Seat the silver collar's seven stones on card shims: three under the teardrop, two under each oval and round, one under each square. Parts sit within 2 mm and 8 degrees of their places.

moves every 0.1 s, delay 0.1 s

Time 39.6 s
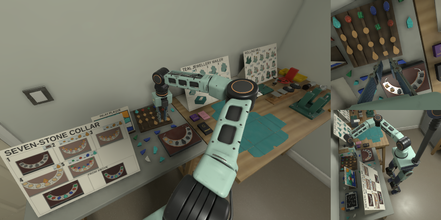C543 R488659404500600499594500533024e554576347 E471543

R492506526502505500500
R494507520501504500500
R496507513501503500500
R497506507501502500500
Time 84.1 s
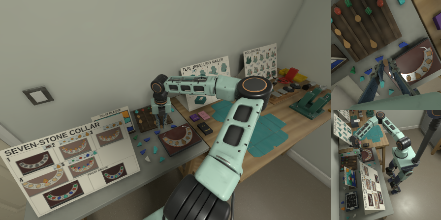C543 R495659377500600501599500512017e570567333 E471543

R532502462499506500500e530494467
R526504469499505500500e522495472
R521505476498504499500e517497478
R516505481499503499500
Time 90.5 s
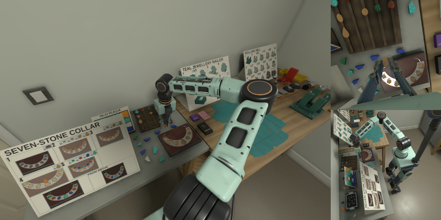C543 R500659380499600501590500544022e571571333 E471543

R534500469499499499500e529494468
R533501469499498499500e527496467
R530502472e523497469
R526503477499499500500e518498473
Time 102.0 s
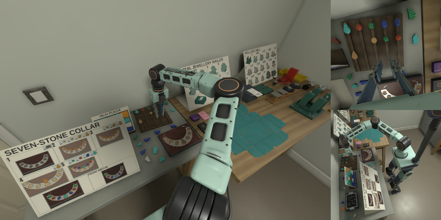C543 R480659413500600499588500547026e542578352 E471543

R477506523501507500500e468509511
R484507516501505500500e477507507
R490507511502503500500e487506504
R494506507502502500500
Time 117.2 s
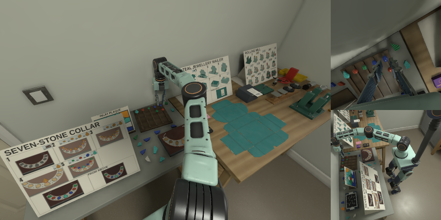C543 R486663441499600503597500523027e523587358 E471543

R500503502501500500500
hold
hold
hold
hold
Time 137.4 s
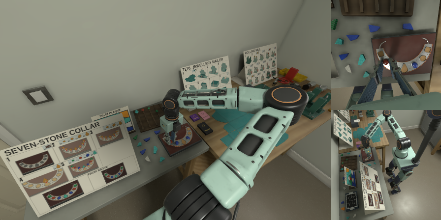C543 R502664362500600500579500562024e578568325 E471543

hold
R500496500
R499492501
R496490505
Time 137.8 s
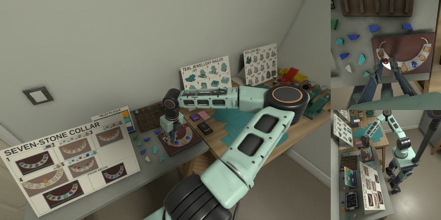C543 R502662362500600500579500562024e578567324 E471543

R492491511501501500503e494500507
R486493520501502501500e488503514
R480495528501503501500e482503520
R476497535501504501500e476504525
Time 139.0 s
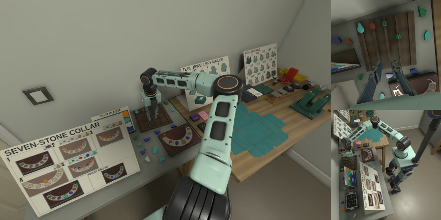C543 R471659406497600505589500546027e544575351 E471543

R472500540503504501500e460510515
R475502537503504501500e464510511
R479505531503504501500
R484506524502503501500
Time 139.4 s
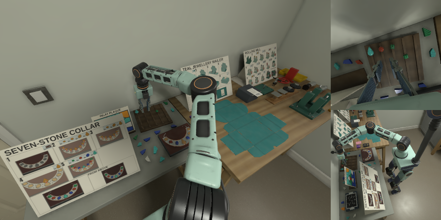C543 R460660422497600508591500541027e527580357 E471543

R488507518502502501500
R492506513
R496506507
R498505503
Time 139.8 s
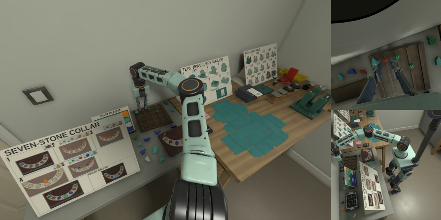C543 R456663428496600509592500539027e520583358 E471543

R500503502501501500500
hold
hold
hold
R501506500
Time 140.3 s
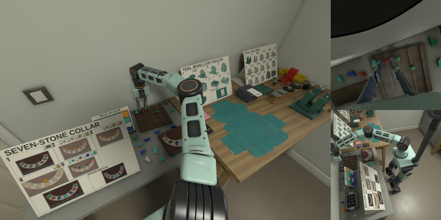C543 R456663428496599510592500538027e520583358 E471543

R501511500
R500511501
R499507501
R500504500
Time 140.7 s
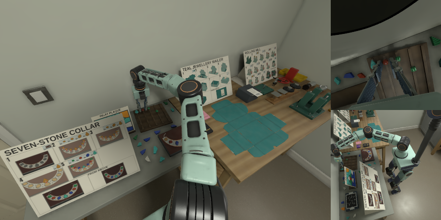C543 R456667428496599510592500538027e519585358 E471543

hold
hold
R500500500500500500491
hold
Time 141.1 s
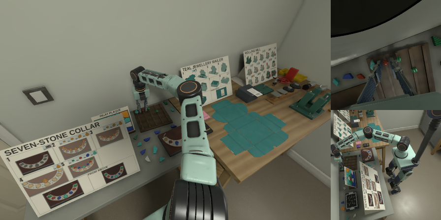C543 R457668428496599510592500538027e519585358 E471543

hold
hold
R500499500e500504501
R500495500
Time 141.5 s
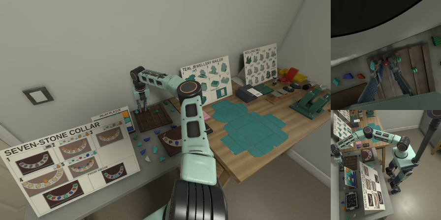C543 R456668428496599510592500538019e519586358 E471543

R501490499
R505485496
R511484492
R520485486
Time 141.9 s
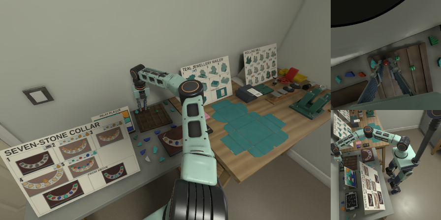C543 R458663427496599510592500538019e524582357 E471543

R528488481e538489491
R534493476500501500500
R539498473499502500500
R541500472e544490482
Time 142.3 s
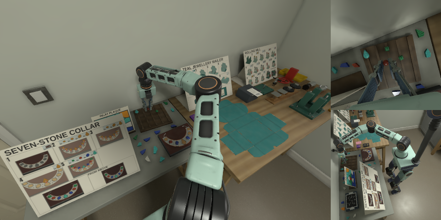C543 R471659418496599511593499537019e542576352 E471543

R541501471499501500500e544492479
R541501471499501500500e542493477
R540500472499501500500e538493476
R541500472499501500500e537493473
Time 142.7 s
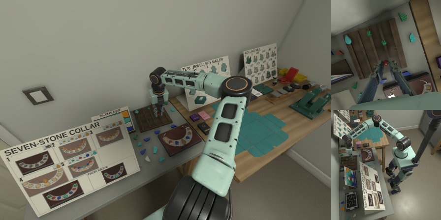C543 R491659404496599511594500535019e561572341 E471543

R540500473499501500500e534494472
R540501473499502499500e532494470
R540501472e531495468
R540500471499501500500e530496465
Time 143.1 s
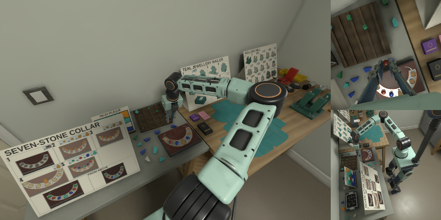C543 R507659393497599511594499533019e576569327 E471543

R540500473499501500500e527495464
R535502476e522496467
R530504479499501500500e518499471
R523505484e512500479
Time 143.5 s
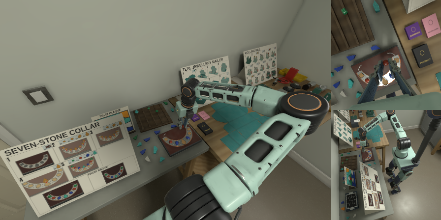C543 R525659381496599511595500532019e587568312 E471543

R517505488e508501485
R511504492499501499500e505501491
R507504496
R503504498
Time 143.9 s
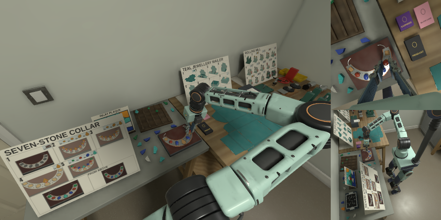C543 R530661377497599510595500531019e590568307 E471543

hold
hold
hold
R500503501
R499505502
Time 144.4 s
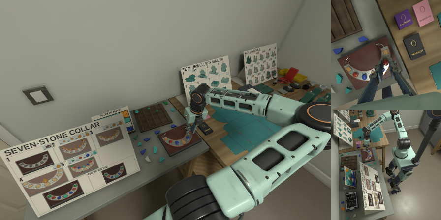C543 R530662377497599510595500531019e590569307 E471543

R499504502
R500503501500500500505
hold
hold
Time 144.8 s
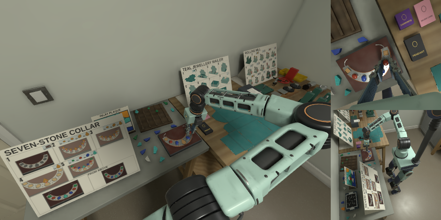C543 R530664377497599510595500531021e590569308 E471543

hold
R500499500
R500495499
R499492500
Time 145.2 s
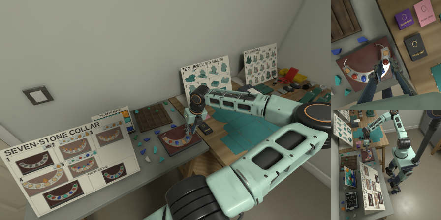C543 R530662377497599510595500531024e590569307 E471543

R494491503500499500500
R487492507500499500504
R477493513e490502520
R469495518500499500500
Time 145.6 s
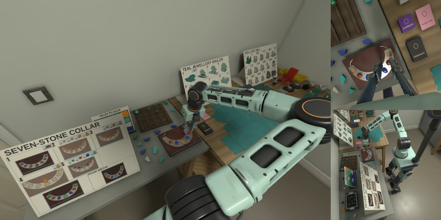C543 R524659380497599510595500532028e587568312 E471543

R462498522
R457499524500498500500e472503538
R453499525e470506538
R454500525501499501500e468506535
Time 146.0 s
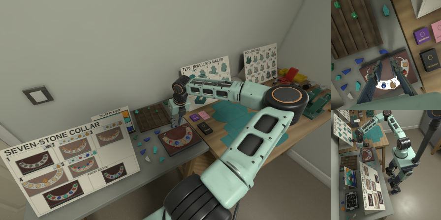C543 R506659390497600509594500534028e575569329 E471543

R455500525501498501500e466506533
R454500525e462505532
R455500525501498500500e461506529
R455499525e461508526
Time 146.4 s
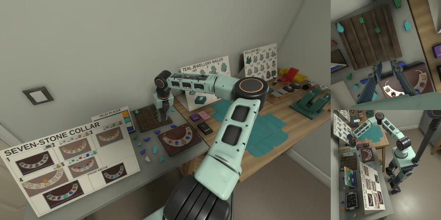C543 R484659403497600509593500537028e558572343 E471543

R454499525501499501500e459509524
R454500525501498501500e456508522
R455500525e453509520
R457500525501499500500e454511516
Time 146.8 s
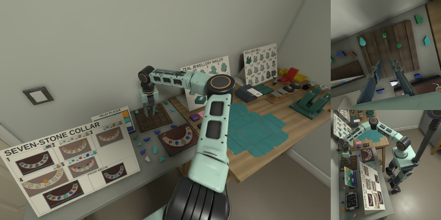C543 R463659414496600509592500539028e538576353 E471543

R461502522501498500500
R467504519
R474506515
R481508512501499501500
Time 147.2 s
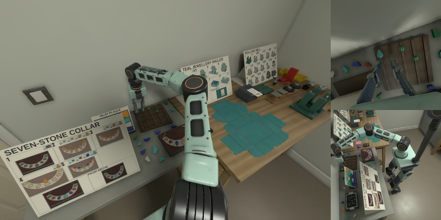C543 R451660421497600509592500540028e520580358 E471543

R488507508
R493505505
R497504502
R499503501
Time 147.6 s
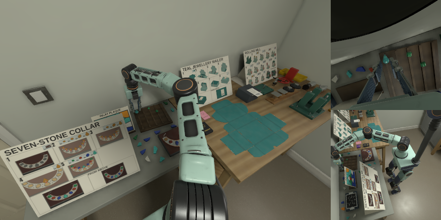C543 R447663423496599509591500541028e515582358 E471543

R501502500
hold
hold
hold
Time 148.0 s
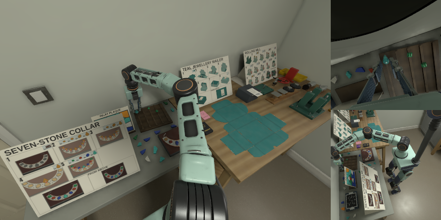C543 R447663423496599509591500541028e515583358 E471543

R500505500500502500500
R500510501500503500500
R499511501
R499507500e500508501
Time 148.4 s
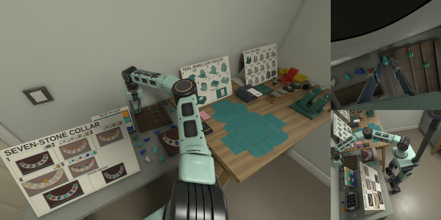C543 R447667423496599509592500539028e515584358 E471543

R500504500e502506500
hold
hold
R500500500500500500492
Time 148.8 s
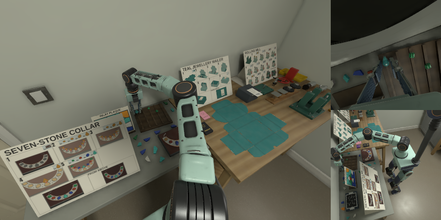C543 R447668423496599509592500539028e515586359 E471543

hold
hold
hold
R500499500
R500494500
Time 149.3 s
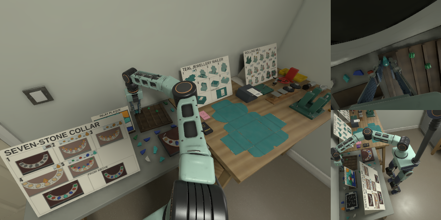C543 R447668423496599509592500539022e515585359 E471543

R501489499
R505485495
R511484490
R520485483500499500500
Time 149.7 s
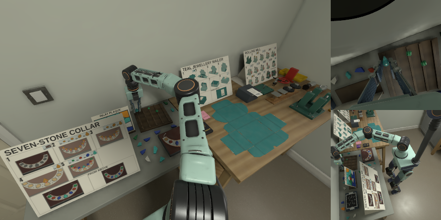C543 R450661420496599510592500539022e519581358 E471543

R528488477e539486493
R535493472500499500500e546490490
R539498469e548489486
R540500467499498500500e546489483
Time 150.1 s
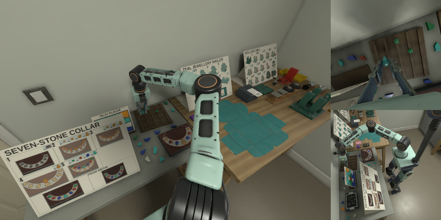C543 R466659407496599511591500540022e539575353 E471543

R540500466e545491480
R540500466499498500500e542492478
R541501466e541492475
R540501467499499499500e540492472
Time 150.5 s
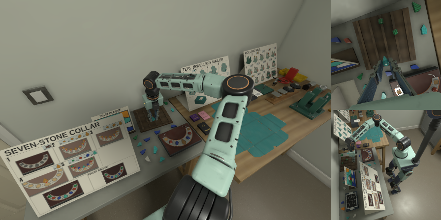C543 R483658393495599511590500543022e559571342 E471543

R541501466498498499500e539492469
R541500465e537493467
R540500466499499500500e535494464
R540501467499498500500e533495461
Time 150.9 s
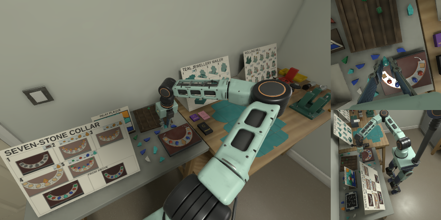C543 R499659379495599510590500544022e576567327 E471543

R540501468499498499500e530496460
R536502471e526498462
R530503475499499500500
R523505481499499500500
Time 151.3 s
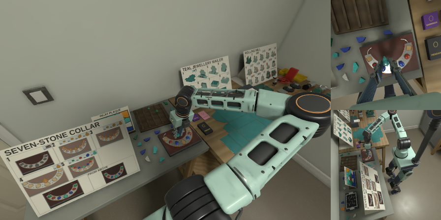C543 R516659365494599510588500547022e588566310 E471543

R518505485499499499500
R512505490
R506504495
R503503498
